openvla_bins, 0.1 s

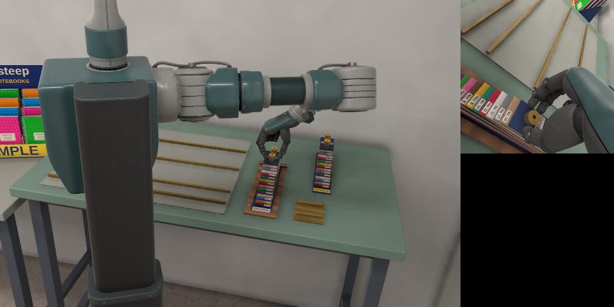R 128 0 1443, -5 87 48, -98 -13 12, 25, tips 15 27 125, 24 67 125, 7 67 126, -10 41 65, -22 39 59. Base. Camera 768, 4 -88 -48

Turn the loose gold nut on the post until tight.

128 128 129 130 93 109 66 128 128 128 128 128 128 128 128 128 128 128 128 128 128 128 128 128 128
